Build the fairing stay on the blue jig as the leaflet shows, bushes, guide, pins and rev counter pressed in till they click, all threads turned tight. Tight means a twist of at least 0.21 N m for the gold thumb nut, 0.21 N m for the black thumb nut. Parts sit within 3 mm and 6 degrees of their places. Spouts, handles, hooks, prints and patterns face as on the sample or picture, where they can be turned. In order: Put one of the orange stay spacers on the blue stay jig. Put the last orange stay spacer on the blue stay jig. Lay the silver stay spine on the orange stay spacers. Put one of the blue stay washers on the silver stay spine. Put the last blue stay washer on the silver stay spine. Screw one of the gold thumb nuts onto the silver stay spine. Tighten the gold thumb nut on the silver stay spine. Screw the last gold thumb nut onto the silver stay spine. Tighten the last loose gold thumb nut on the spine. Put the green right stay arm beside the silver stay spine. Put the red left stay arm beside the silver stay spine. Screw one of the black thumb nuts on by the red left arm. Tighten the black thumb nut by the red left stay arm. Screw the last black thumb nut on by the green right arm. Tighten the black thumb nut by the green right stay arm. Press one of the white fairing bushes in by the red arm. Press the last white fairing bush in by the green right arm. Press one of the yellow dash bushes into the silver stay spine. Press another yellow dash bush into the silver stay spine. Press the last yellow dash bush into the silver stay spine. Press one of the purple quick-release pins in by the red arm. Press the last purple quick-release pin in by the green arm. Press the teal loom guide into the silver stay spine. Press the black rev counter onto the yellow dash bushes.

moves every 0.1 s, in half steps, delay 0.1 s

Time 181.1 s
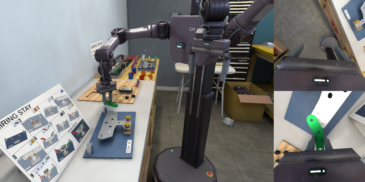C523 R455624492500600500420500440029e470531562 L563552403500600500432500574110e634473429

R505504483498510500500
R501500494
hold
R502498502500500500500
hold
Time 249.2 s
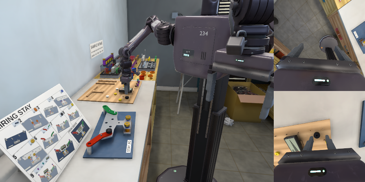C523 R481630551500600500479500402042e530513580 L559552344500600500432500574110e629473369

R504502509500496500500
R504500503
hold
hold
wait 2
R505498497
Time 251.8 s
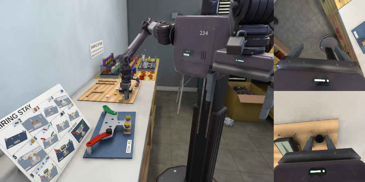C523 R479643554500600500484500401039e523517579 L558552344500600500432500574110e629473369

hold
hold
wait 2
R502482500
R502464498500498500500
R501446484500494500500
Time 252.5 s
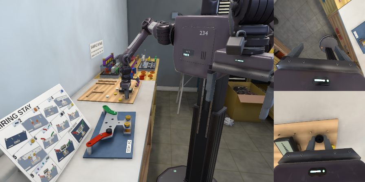C523 R479641554500600500484500401028e523517579 L558552344500600500432500574110e629473369

R497434463500486500500e514486501
R493446436502476500500e492496499
R487468412500468500500e461510493
R483478401500464500500e441518487
R485478404500464500500
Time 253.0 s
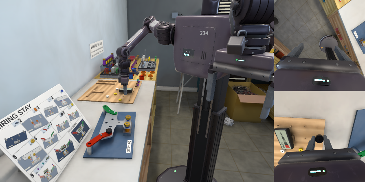C523 R477628540500600500501500400028e523514579 L559552344500600500432500573110e629473369

R485476404500464500500
R486478406500464500500
R489478404500464500500
R489478404500464500500
R487480404500464500500
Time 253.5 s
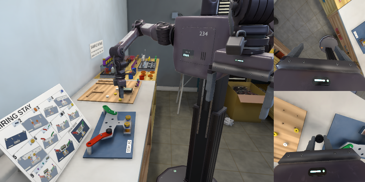C523 R473622514500600500535500406028e504520572 L558552344500600500432500574110e629473369

R485484404498464500500
R486494406498466500500
R488506410500466500500
R490512423500470502500
R491514437500476502500e454510439
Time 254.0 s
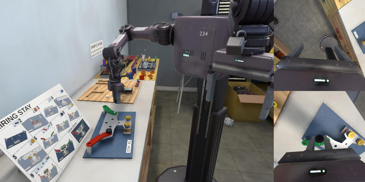C523 R468620488500600500565500424028e483526555 L558552344500600500432500574110e629473370

R495510459500484500500e470506454
R498504475500492500500
R502502490498496500500
hold
hold
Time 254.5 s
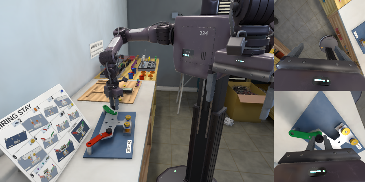C523 R467623477500600500575500433028e476529545 L559552343500600500432500574110e629473369

hold
R502500500
hold
hold
hold
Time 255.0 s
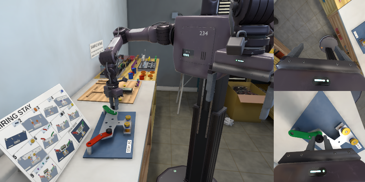C523 R466623477500600500574500433028e477529546 L558552343500600500432500574110e629473369

hold
hold
hold
R502498502
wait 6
R502500500
R502504500502500500500
R502510502
R502510500
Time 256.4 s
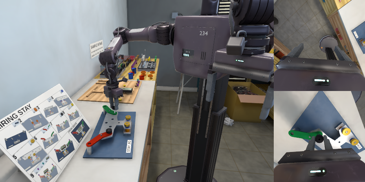C523 R466623477500600500574500433028e476529545 L559552344500600500432500574110e629473369

R502510500
R502510502
R502510502
R502508500
R502508500
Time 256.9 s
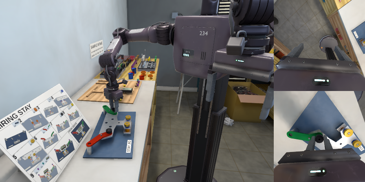C523 R466627477500600500574500433028e476530544 L558552344500600500432500574110e629473369

R502508500
R502506500
R502502500
hold
hold
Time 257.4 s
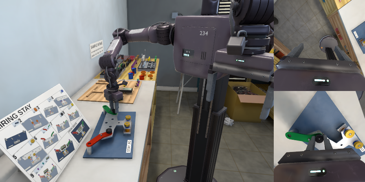C523 R466628477500600500574500433028e476530544 L559552344500600500432500574110e629473369

R502502500500544500500
R502502500500588500500
R502502500500604502500
R502502500500606502500
R502502500500606500500
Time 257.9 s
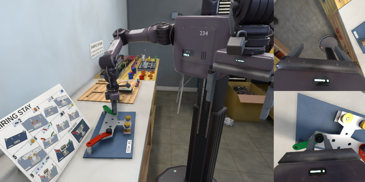C523 R466628477500600500522500403028e476531544 L559552344500600500432500574110e629473369

R502502500500606500500
R502502500500606500500
R502502500500606500500
R502502500500606500500e497500495
R502502500500606500500
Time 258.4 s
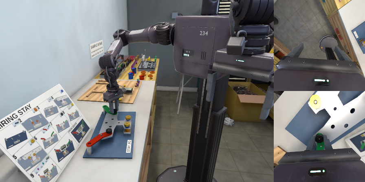C523 R466628477500600500431500428028e476532545 L559552344500600500432500574110e629473369

R502502500502606500500
R502502500500606500500
R502502500500606500500
R502502500500606500500
R502504500500606500500
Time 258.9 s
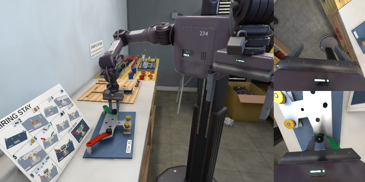C523 R466628477500600500402500519028e476532545 L559552343500600500432500574110e629473369

R502504500500606500500e497500495
R502504500500606500500
R502504500500606500500
R502504500500606500500
R502502500500598500510
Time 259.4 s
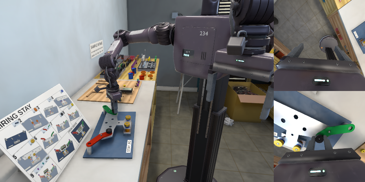C523 R466628477500600500462500592028e477533545 L559552343500600500432500574110e629473369

R502502500500562500508
R502500500500524500500
hold
hold
R502498500
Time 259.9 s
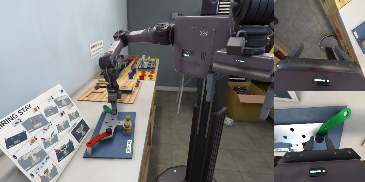C523 R466629477500600500498500600038e477533545 L558552343500600500432500574110e629473369

hold
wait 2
R502498500500454500500
R502498500500408500500
R502498500500392500500e495496493
R502498502500390500500
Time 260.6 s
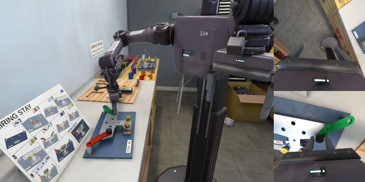C523 R466629477500600500465500594036e477533545 L559552343500600500432500574110e629473369

R502500500500390500500
R502500500500390500500
R502498500500390500500
R502498502500388500500
R502498500500390500500e496496497
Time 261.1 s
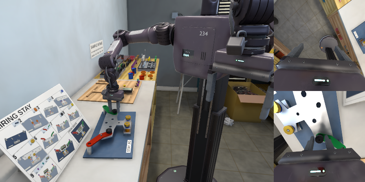C523 R466629477500600500401500517036e476532545 L559552343500600500432500574110e629473369

R502500500500390500500
R502500500500390500500
R504498501500390500500
R502498500500390500500
R502498500500390500500e495494493
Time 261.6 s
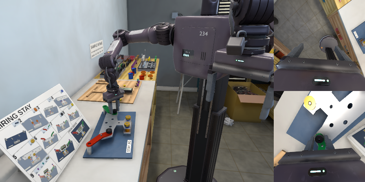C523 R466629477500600501436501423036e476532544 L558552343500600500432500574110e629473369

R502498500500390500500
R502498500498390500500
R504500503500390500500
R502500502500390500500
R502498500500390500500
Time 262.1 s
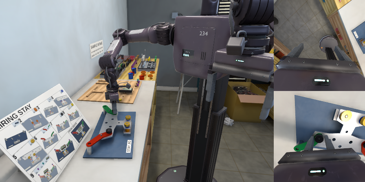C523 R466629477500600500534500406036e476531544 L558552343500600500432500574110e629473369

R502498500500390500500
R502498500500390500500e496496491
R502500502500390500500
R502498500500390500500
R502498500500390498500
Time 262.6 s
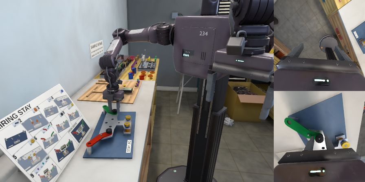C523 R466629477500600500598500483036e476530544 L559552343500600500432500574110e629473369

R502498500500390498500
R502498500500390500500
R502498500498390500500e497492495
R502498500500398500464
R502498502500432500500
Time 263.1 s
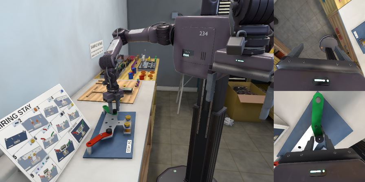C523 R466629477500600500564500576036e476529544 L558552343500600500432500574110e629473369

R504498503500470500500
R502498502500498500500
R502498500500518500500
R502498500500556500500
R502498500500592500500
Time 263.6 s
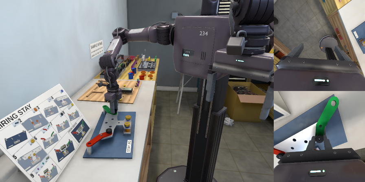C523 R466628477500600500543500590027e476529544 L559552343500600500432500574110e629473369

R502500500500606502500
R502500500500608502500
R502500500500610500500
R502500500500610500500
R502500500500610500500e496498491
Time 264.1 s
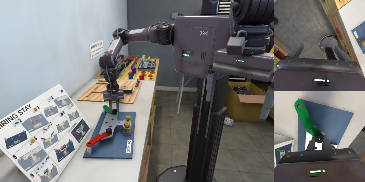C523 R466628477500600500599500517027e476530544 L559552344500600500432500574110e629473369

R502500500500610500500
R502500500500610500500
R502500500500610500500
R502500500502610500500
R502500500502610500500
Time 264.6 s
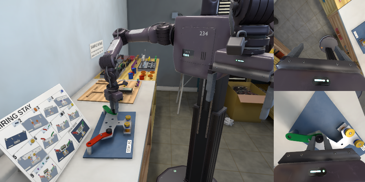C523 R466628477500600500564500424027e476530545 L559552344500600500432500574110e629473369

R502500500500610500500
R502500500500610500500
R502500500502610500500
R502500500502608500500e495500493
R502500500502608500500
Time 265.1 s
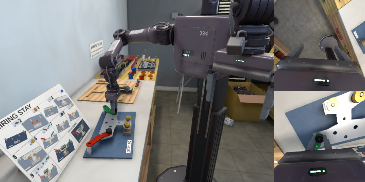C523 R466629477500600500466500406027e476532545 L559552344500600500432500574110e629473369

R502500500500610500500
R502500500500612500500
R502500500502610500500
R502500500500610500500
R502500500500610500500
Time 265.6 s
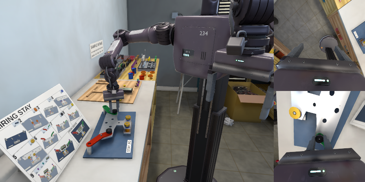C523 R466629477500600500402500481027e477532545 L559552344500600500432500574110e629473369

R502500500500610500500e495496493
R502500500500610500500
R502500500500610500500
R502500500500608500500
R502500500500610500500
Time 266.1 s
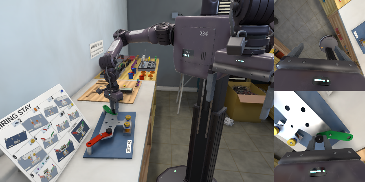C523 R466629477500600500434500575027e476532545 L559552344500600500432500574110e629473369

R502500500500604500510
R502500500500564500500
R502500500500522500500
hold
hold
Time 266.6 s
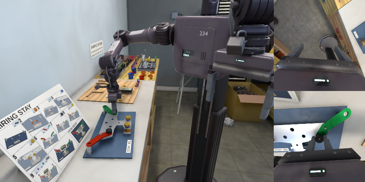C523 R466629477500600500498500600035e477533545 L559552344500600500432500574110e629473369

hold
hold
hold
R502498500500454500500
R502498500500408500500
R502498500500392500500
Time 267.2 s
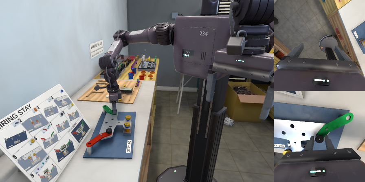C523 R466629477500600500475500597037e477533545 L559552344500600500432500574110e629473369

R502498500500390500500
R502498500500390500500e495494493
R502500502500390500500
R502498500500390500500
R504498501500390500500
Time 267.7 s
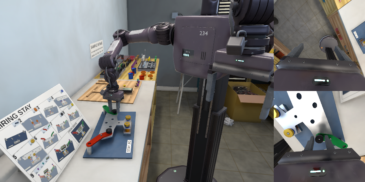C523 R466629477500600500404500527037e476532545 L558552343500600500432500574110e629473369

R502498500500390500500
R502500502500390500500
R502500500500390500500
R502498500500390500500
R502498500500390500500e495492495
